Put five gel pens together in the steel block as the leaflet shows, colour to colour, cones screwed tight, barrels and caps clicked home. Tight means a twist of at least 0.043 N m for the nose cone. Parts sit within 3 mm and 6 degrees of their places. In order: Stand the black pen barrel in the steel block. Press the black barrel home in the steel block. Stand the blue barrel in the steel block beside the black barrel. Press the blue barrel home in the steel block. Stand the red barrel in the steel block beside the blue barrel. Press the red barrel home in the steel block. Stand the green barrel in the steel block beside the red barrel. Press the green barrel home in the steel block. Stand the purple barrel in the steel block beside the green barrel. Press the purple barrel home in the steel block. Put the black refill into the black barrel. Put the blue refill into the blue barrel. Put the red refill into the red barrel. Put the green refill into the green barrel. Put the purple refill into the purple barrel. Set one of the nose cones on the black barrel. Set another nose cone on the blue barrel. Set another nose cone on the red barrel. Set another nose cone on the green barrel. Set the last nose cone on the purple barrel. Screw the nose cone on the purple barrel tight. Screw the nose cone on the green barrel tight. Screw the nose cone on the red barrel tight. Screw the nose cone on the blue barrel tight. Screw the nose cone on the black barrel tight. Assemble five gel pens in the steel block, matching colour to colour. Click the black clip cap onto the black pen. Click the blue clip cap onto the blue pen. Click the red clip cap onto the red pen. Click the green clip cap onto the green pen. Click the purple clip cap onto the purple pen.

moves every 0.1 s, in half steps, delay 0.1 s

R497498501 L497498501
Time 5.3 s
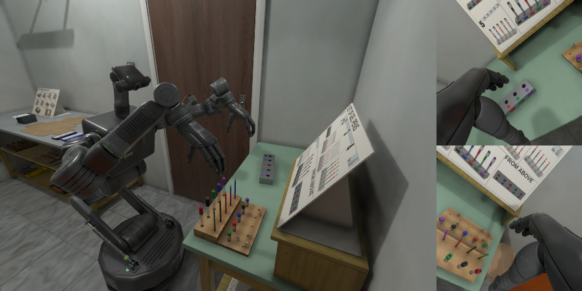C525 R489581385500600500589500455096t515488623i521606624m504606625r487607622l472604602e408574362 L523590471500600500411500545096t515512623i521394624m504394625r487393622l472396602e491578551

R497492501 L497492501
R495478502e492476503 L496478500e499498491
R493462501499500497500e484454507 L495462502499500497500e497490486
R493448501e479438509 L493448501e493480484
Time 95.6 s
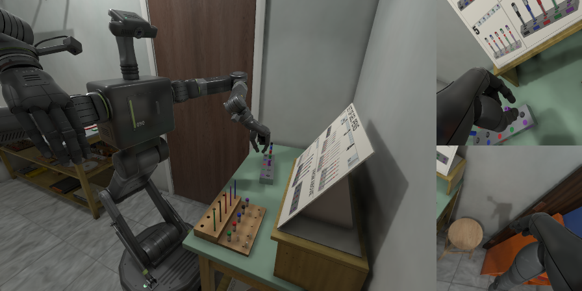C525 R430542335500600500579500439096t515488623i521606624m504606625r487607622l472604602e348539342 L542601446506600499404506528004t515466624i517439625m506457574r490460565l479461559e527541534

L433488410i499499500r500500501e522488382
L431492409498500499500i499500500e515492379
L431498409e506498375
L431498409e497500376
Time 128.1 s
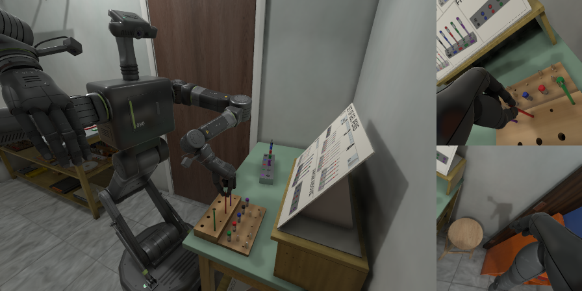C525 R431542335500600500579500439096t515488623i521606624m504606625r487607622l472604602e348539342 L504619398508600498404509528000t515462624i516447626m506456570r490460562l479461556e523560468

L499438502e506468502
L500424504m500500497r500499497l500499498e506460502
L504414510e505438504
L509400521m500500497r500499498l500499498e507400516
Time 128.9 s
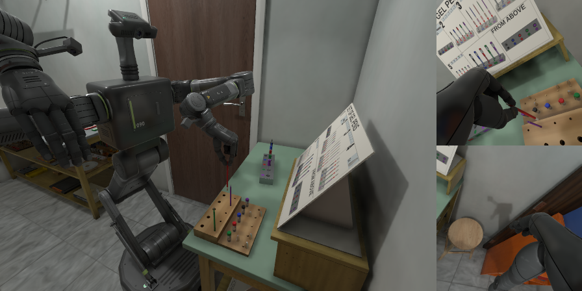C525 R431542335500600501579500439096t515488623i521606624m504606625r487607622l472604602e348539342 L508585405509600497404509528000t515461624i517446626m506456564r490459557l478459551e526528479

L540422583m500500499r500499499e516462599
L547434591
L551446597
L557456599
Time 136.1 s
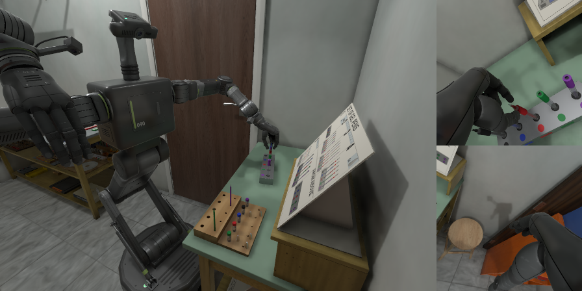C525 R431542335500600500579500439096t515488623i521606624m504606625r487607622l472604602e348540342 L565615484509600499404509528007t515469625i516437625m506457573r490460566l478461558e509549563

L492442488
L477444467
L461456441e529488471
L448470421e546486452
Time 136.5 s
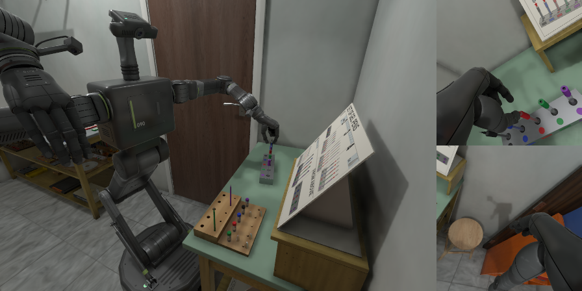C525 R430542336500600500579500439096t515488623i521606624m504606625r487607622l472604602e348540342 L563605480509600498404509528007t515469625i516437625m506457574r490460566l479461559e509548563

L440478409e554482436
L437488405e557490424
L437488405e556490415
L435492404499500502500e554490399
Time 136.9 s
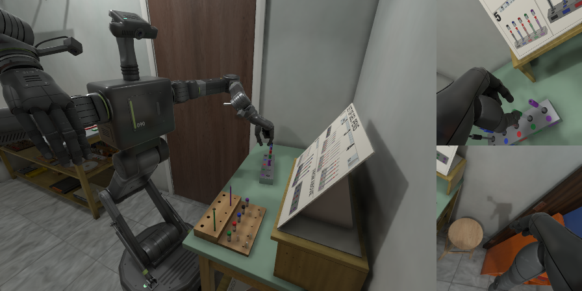C525 R431542335500600500579500439096t515488623i521606624m504606625r487607622l472604602e348540342 L551601462509600498404509528007t515469625i516437625m506457574r490460566l479461559e518545551

L435492404e550490393
L436496407e543492390
L436498407e535494378
L436498407e527496377
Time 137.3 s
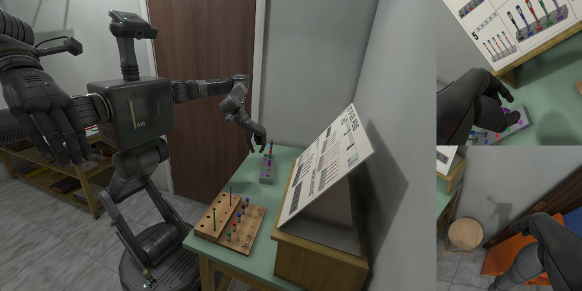C525 R431542335500600500579500439096t515488623i521606624m504606625r487607622l472604602e348540342 L538600443508600498404509528007t515469625i516437625m506457574r490460566l479461559e529544530

L436498407e516500370
L435498406e507500371
L435502406e499502374
L436500407e489504379
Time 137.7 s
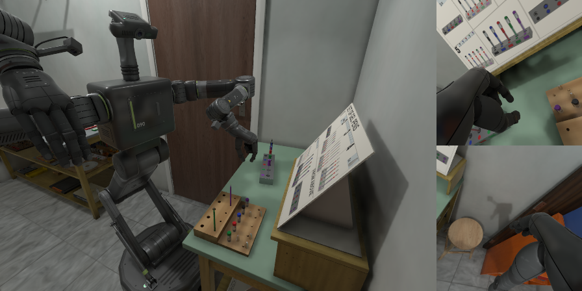C525 R431542335500600500579500439096t515488623i521606624m504606625r487607622l472604602e348540342 L524600421508600498404509528007t515469625i516437625m506457574r490460566l479461559e533543499

L436504407e481506382
L436502407e470504382
L436506409
L436506409
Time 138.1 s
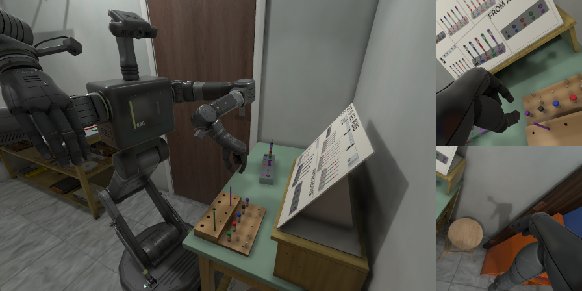C525 R431542335500600500579500439096t515488623i521606624m504606625r487607622l472604602e348539342 L511601402508600499404508528007t515469625i516437625m506457574r490460566l479461559e527545475

L438506410
L436508409e444510404
L440514415e439510410
L448518427e442514425
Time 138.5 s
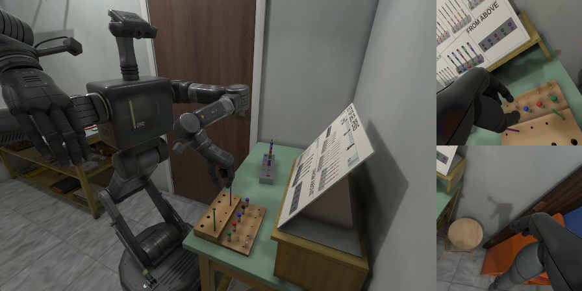C525 R431542335500600500579500439096t515488623i521606624m504606625r487607622l472604602e348539342 L499603383508600499404508528007t515469625i516437625m506457574r490460566l479461559e517547455

L463526448e458518450
L482530475
L497526497
L500514504497500501500
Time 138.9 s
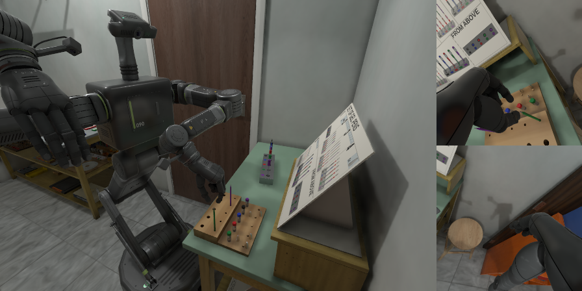C525 R430542335500600500579500439096t515488623i521606624m504606625r487607622l472604602e349539342 L494608376508600499404508528007t515469625i516437625m506457574r490460566l479461559e511550449

hold
hold
hold
hold
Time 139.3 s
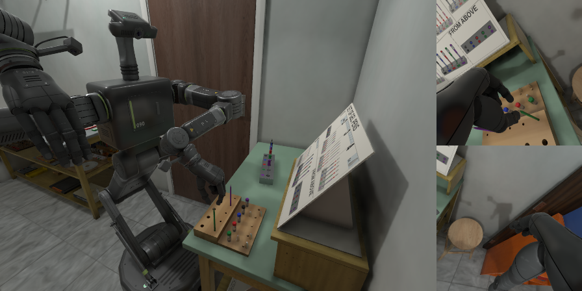C525 R431542335500600500579500439096t515488623i521606624m504606625r487607622l472604602e349539342 L494610376508600498404508528007t515469625i516437625m506457574r490460566l479461559e511551449

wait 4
L500496504
hold
L500496504
L500498504
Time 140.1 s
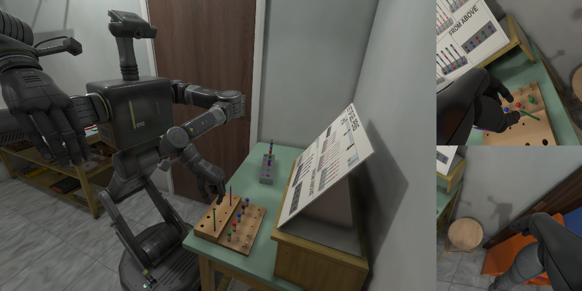C525 R431542335500600500579500439096t515488623i521606624m504606625r487607622l472604602e349539342 L494610377508600498404508528007t515469625i516437625m506457574r490460566l479461559e511551449

hold
hold
L501524503
L501548503
L501554503e494542500
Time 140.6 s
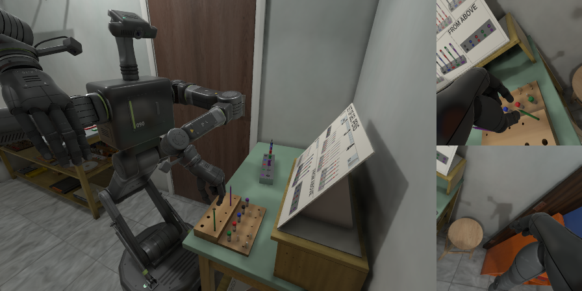C525 R431542335500600500579500439096t515488623i521606624m504606625r487607622l472604602e349539342 L494612377508600498404508528007t515469625i516437625m506457574r490460566l479461559e511552449

L501540503e495544502
L499522502e497532503
hold
hold
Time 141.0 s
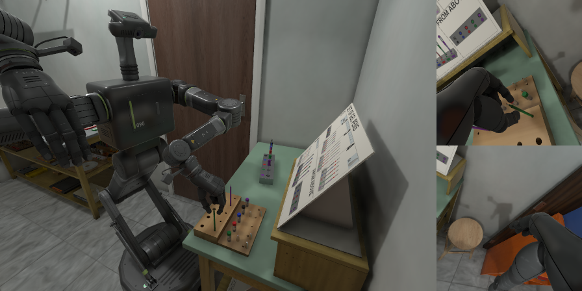C525 R431542335500600500579500439096t515488623i521606624m504606625r487607622l472604602e349539342 L494620377508600498404508528007t515469625i516437625m506457574r490460566l479461559e511560450

hold
Lt500496499i500502500
Lt500494499i500504500
Lt500494500
Li500504500
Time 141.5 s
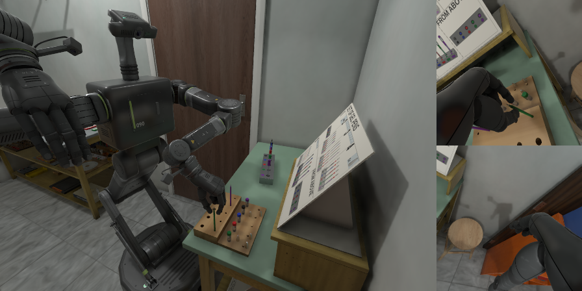C525 R431542335500600500579500439096t515488623i521606624m504606625r487607622l472604602e349539342 L494620377508600498404508528001t515464624i516440625m506457574r490460566l479461559e511560450

Lt499497500i500504500
Lt499496500i500504500
Lt500495500i501504500
Lt500499500i500501500
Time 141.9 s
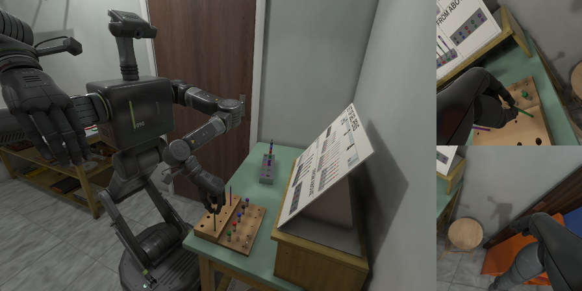C525 R431542335500600500579500439096t515488623i521606624m504606625r487607622l472604602e349539342 L494620377508600498404508528000t515462625i516443626m506457574r490460566l479461559e511560450

Lt501496498i501505498m500500499r500500499l500500499
Lt501492496i501510496m500500497r500500497l500500498
L501496503t502489496i502511496l501500497
L501484503t501489496m500500497r500500497
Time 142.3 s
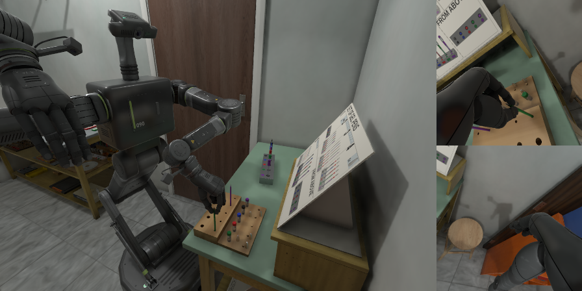C525 R431542335500600500579500439096t515488623i521606624m504606625r487607622l472604602e349539342 L494620377508600498404508528000t515461624i516445625m506457571r490460564l479461557e511560450

L501468503m500500497r500500497l501499497
L499452502t501493498i501506498m500500497r500500497
L500438504t501496499i500503499m500500497r500500497l500500498
L503426508m500500497r500499498l500499498
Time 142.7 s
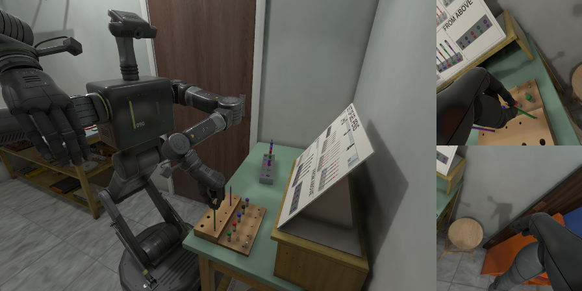C525 R431542335500600500579500439096t515488623i521606624m504606625r487607622l472604602e349539342 L494613377508600498404508528000t514461624i517445625m506456568r490460561l479460554e511558450

L507416514m500499498e513452510
L517406526t502496499l500499500e521428522
L528400542e527410535
L543406559t502495499i501504499e534404555
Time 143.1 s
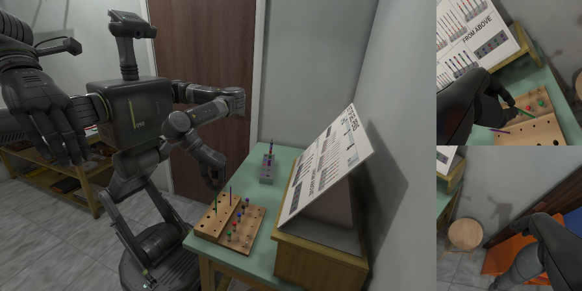C525 R431542335500600501579500439096t515488623i521606624m504606625r487607622l472604602e349539342 L497596380508600497404508528000t515461624i516445625m506456566r490459559l479459553e514548452

L550418572t501493498i501505498r499499499e538414572
L557432582i501507498m500500499l500500499e537418589
L561444588t501492497i501508497m500500498r500499498e536438597
L563454588t501491497i501509497r500499498l500499498e536462603
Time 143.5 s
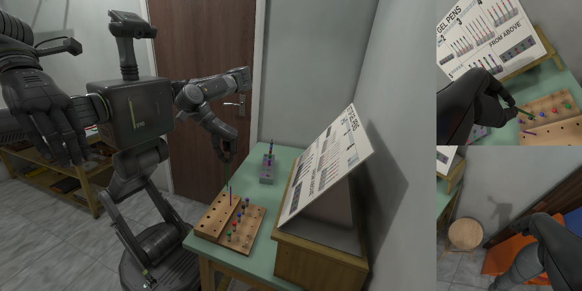C525 R431542335500600501579500439096t515488623i521606624m504606625r487607622l472604602e349539342 L507581394508600497404509528000t515461624i516445625m506455566r490458559l478459553e522530467

L566462592t501492497i501507497m500500498r500499498
L567468594t501496499i501504499m500500499
L568474597t501494498i501505498
L568480597t501496499i500504499m500500501r500500501l501501501e513504616
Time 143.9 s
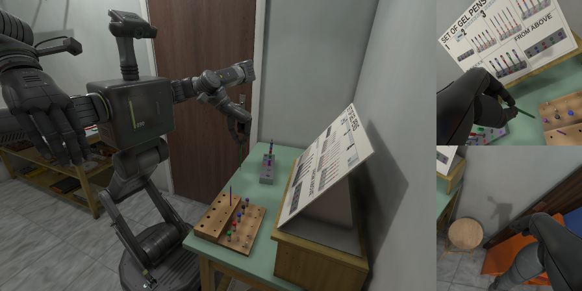C525 R431542335500600500579500439096t515488623i521606624m504606625r487607622l472604602e348539342 L521573415508600497404508528000t515461624i517445625m507455564r490457557l478458551e529526495

L568486597i500504499m500500502l501501502e507508621
L570490598r500501502e498512622
L570494598m500501502
L570498598t501495498i501505498
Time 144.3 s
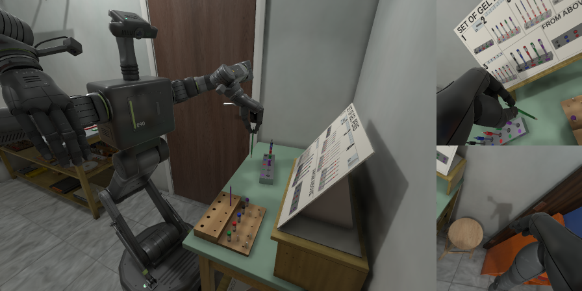C525 R431542335500600501579500439096t515488623i521606624m504606625r487607622l472604602e348540342 L533571432508600497404508528000t515461624i516445626m507455565r490458558l479459553e530527513

L568504597t501493498i501506498m500500499
L570506598t501492497i501507497r500499498l500500499
L571510596t501491497i501508497m500499498l500499498
L569518595t502490497i502509497m500499498
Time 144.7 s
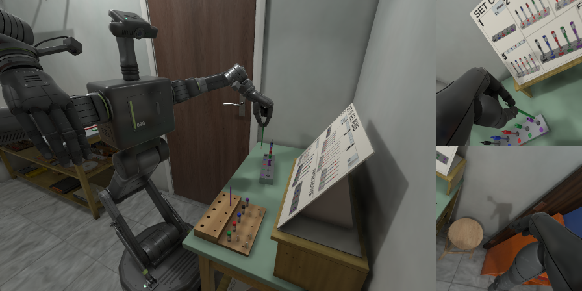C525 R431542335500600500579500439096t515488623i521606624m504606625r487607622l472604602e348540342 L547572451508600497404508528000t515460624i516445625m507456565r490458558l479459553e525534536

L566526592r500499499
L556536579i502510497
L544542561t502490497i501511496m500500499r500499499
L527544535
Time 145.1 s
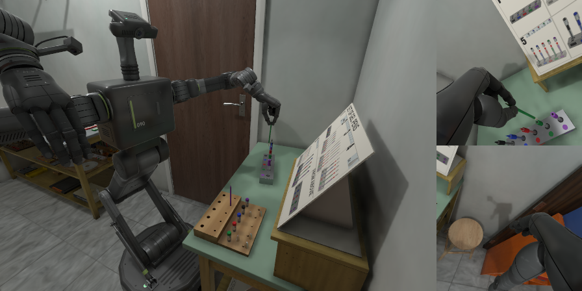C525 R431542335500600500579500439096t515488623i521606624m504606625r487607622l472604602e348539342 L559578469508600497404508528000t515460624i517445625m507455563r490457557l478458551e517541553

L510536513t502491497i501509497
L500522500t501494498i501505498
L499508497t501496499i500504499m500501502r500501501l500501501
Lr500501502
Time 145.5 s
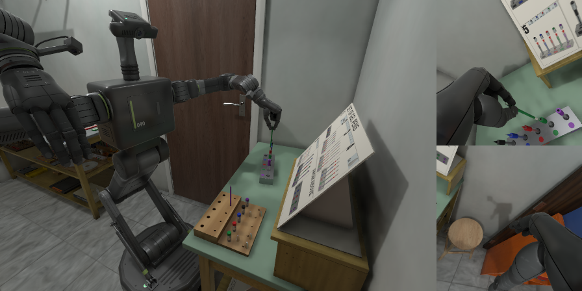C525 R431542335500600500579500439096t515488623i521606624m504606625r487607622l472604602e348539342 L561585472508600498404508528000t515460624i516445625m507455563r490457556l478458551e514544557

Lm500501503l500501502
hold
hold
Li501504498m500500501r500501501l501500501
hold
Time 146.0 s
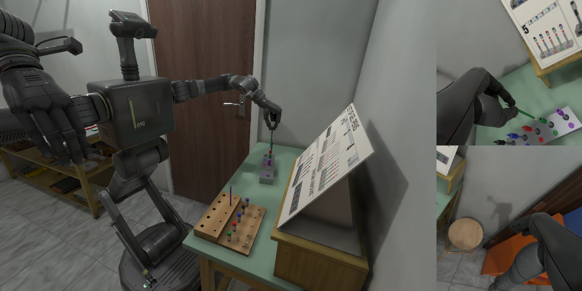C525 R431542335500600500579500439096t515488623i521606624m504606625r487607622l472604602e348539342 L561585471508600498404508528000t515461625i516445626m507456566r490458558l478459553e514544556

L501500498
hold
L501500498
hold
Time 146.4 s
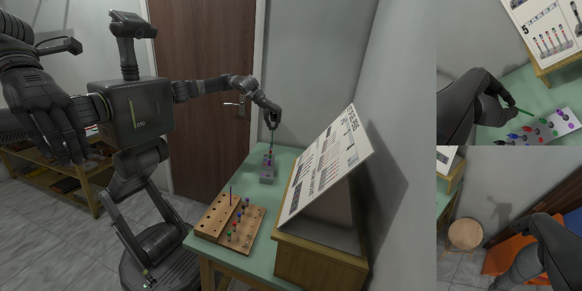C525 R431542335500600500579500439096t515488623i521606624m504606625r487607622l472604602e348539342 L562585471508600498404508528000t515461624i517445625m507456567r490459559l479459554e514544556

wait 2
L496504500
L493508501
L493510501
L497510501
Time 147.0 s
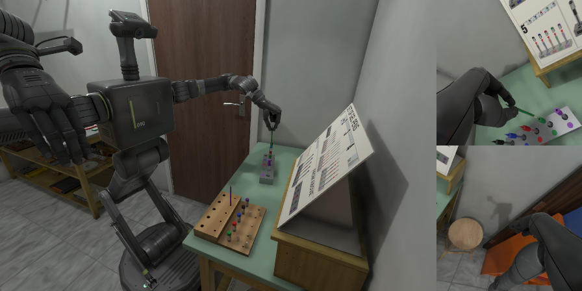C525 R431542335500600500579500439096t515488623i521606624m504606625r487607622l472604602e348539342 L561586471508600498404508528000t515461624i517445625m507456567r490459559l479459554e514544556

L499514502
L500514500
L500514500
L501512498
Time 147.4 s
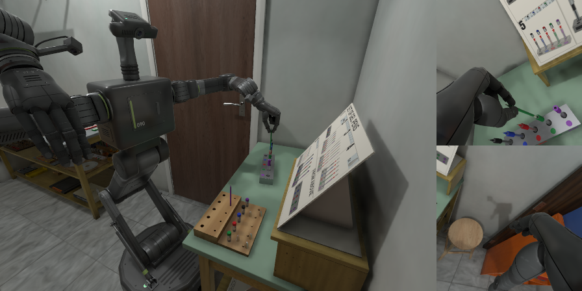C525 R431542335500600500579500439096t515488623i521606624m504606625r487607622l472604602e348539342 L560588471508600498404508528000t515461624i517445625m507456567r490459559l479459554e514545557

L500510500
L500504500
hold
hold
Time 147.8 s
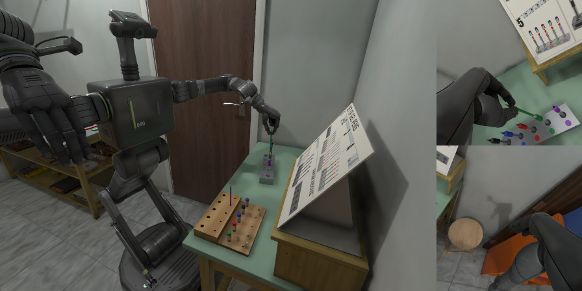C525 R431542335500600500579500439096t515488623i521606624m504606625r487607622l472604602e348539342 L560590471508600498404508528000t515461624i517445625m507456567r490459559l479459554e514545557

hold
L504520495503500503500
L509542493504500506500
L507568494504500506500
L503578497e508506490
L500582500
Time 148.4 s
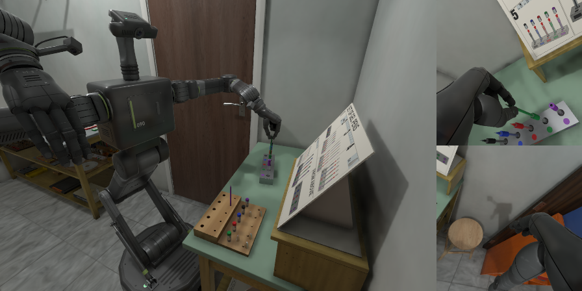C525 R431542335500600500579500439096t515488623i521606624m504606625r487607622l472604602e348539342 L561600470504600500404504528000t515461624i517445625m507456567r490459559l479459554e516546554

L500572500t501494498
L497560501t501495498
L500540500
L500520500
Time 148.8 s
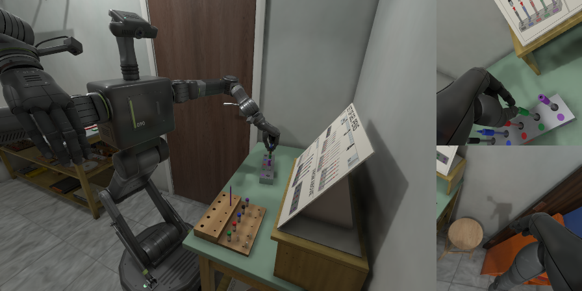C525 R431542335500600500579500439096t515488623i521606624m504606625r487607622l472604602e348539342 L561613470504600500404504528000t515460624i516445625m507456567r490459559l479459554e517548553

hold
hold
hold
Lt501498499i500502499
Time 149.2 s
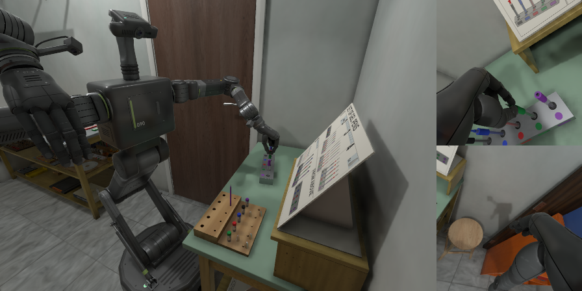C525 R431542335500600500579500439096t515488623i521606624m504606625r487607622l472604602e348539342 L561615470505600500404504528000t515460624i516445625m507456567r490459559l479459554e517549553

Lt500501500i500501500
Li500499500
Lt500501500i500498500
Lt500502500i500497500
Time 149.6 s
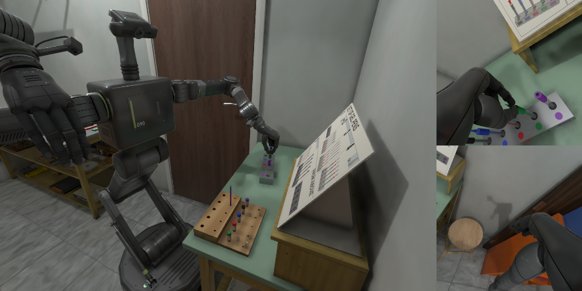C525 R431542335500600500579500439096t515488623i521606624m504606625r487607622l472604602e348539342 L561615470505600500404505528000t515462624i516444625m507456567r490459559l479459554e517549553

Lt500503500i500497500
Lt500506500i499495500m500500502r500500502l500500502
Lm500499503r500502503l500500503
Lt500504500m500499504r500502503
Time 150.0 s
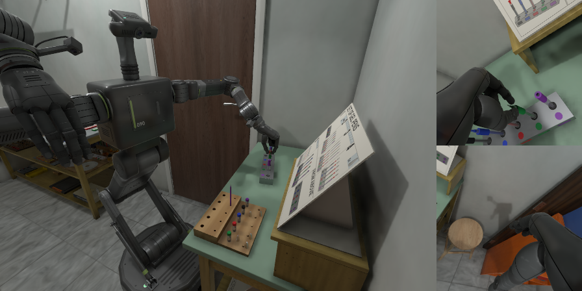C525 R431542335500600500579500439096t515488623i521606624m504606625r487607622l472604602e348539342 L561615470505600500404505528003t515466624i516440625m507456568r490459560l479459555e517549553

Lm500500502r500501503
L500484500m499500502l500500502
L500458500m499500502r500500502
L494436493r500500502
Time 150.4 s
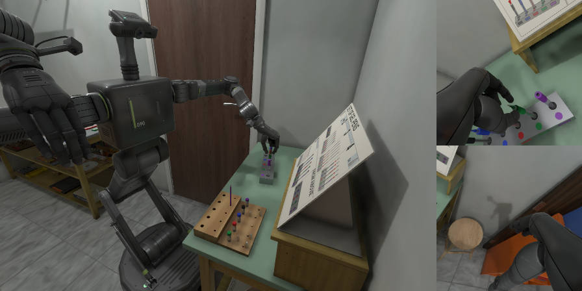C525 R431542335500600500579500439096t515488623i521606624m504606625r487607622l472604602e348539342 L561615470505600500404504528007t515469624i516438625m507455571r491460564l479459557e517548553

L482432480m500500502l500501501
L464438457
L445450434501500498500m500501501e532484453
L432466418m500501501e542482429
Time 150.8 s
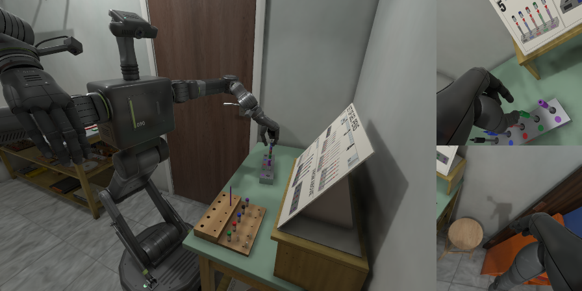C525 R431542336500600500579500439096t515488623i521606624m504606625r487607622l472604602e348539342 L557601465505600499404505528007t515469624i516438625m506456573r491460565l478460559e520545549

L428478412498500499500l501501501e544482414
L425490409498500499500e544484403
L424496411e540490391
L424502411e535492383
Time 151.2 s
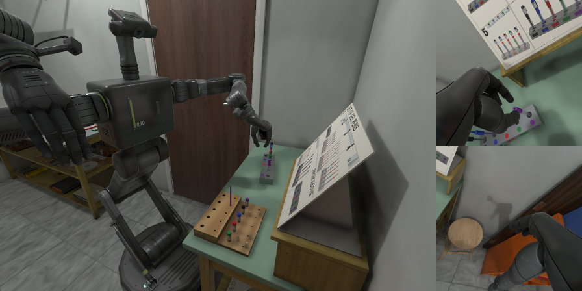C525 R431542335500600500579500439096t515488623i521606624m504606625r487607622l472604602e348539342 L544597450506600499404506528007t515469624i516438625m506456574r491460566l479461560e526543536

L424506411498500499500
L426508411
L426510411
L425516413e500506373
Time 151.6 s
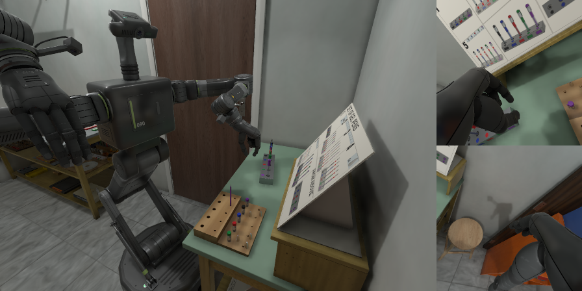C525 R431542335500600500579500439096t515488623i521606624m504606625r487607622l472604602e348539342 L527598429507600498404507528007t515469624i516438625m506456574r491460566l479461560e533543506

L425520413499500497500e487508367
L430526422e481514382
L441530433
L458536455
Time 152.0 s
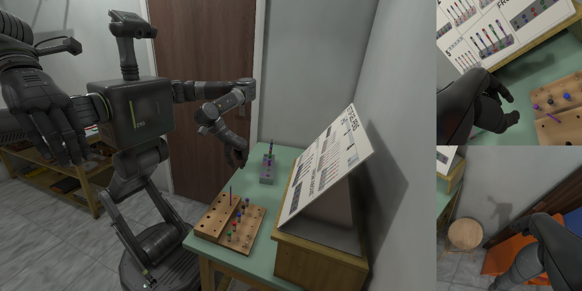C525 R431542335500600500579500439096t515488623i521606624m504606625r487607622l472604602e348539342 L515602414508600498404508528007t515469624i516438625m506456574r491460566l479461560e531544486

L480536479
L495528496
L501514503
hold
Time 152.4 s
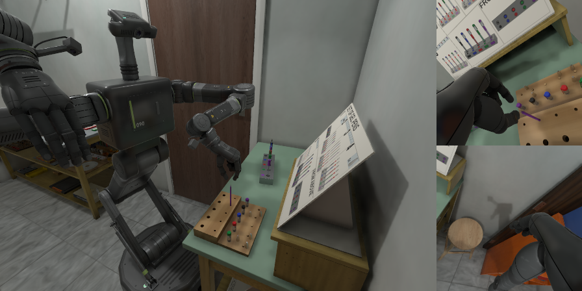C525 R431542335500600500579500439096t515488623i521606624m504606625r487607622l472604602e348539342 L509609407508600498404508528007t515469624i516438625m506456574r491460566l479461560e528550478

hold
hold
hold
hold
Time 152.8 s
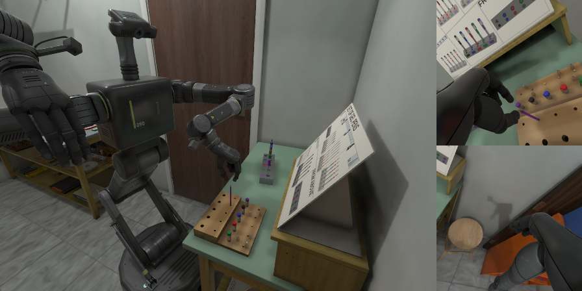C525 R431542335500600500579500439096t515488623i521606624m504606625r487607622l472604602e348539342 L509610407508600498404508528007t515469624i516438625m506456574r491460566l479461560e528550478

hold
hold
L500498504
L502498505
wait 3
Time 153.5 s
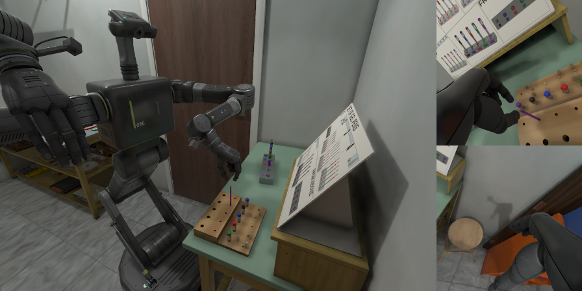C525 R431542335500600500579500439096t515488623i521606624m504606625r487607622l472604602e348539342 L509610408508600498404508528007t515469624i516438625m506456574r491460566l479461560e528550478

L499524502
L501548503
L501554503e496528494
L501540503e498516495
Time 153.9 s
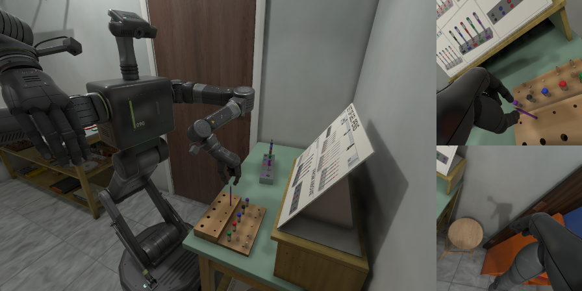C525 R431542335500600500579500439096t515488623i521606624m504606625r487607622l472604602e348539342 L510616408508600498404508528007t515469624i516438625m506456574r491460566l479461560e528553478

L499522502
hold
hold
hold
Lt500498500i500502500
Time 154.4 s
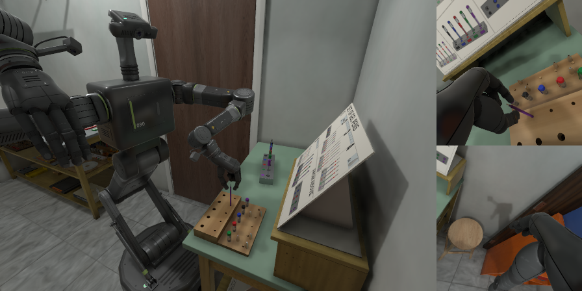C525 R431542335500600500579500439096t515488623i521606624m504606625r487607622l472604602e349540342 L510620408508600498404508528007t515469624i516438625m506456574r491460566l479461560e528555477

Lt500496500i500504500
Li500504500
Lt500496500i501504500
Lt500497500i501504500
Lt500497500i501504500
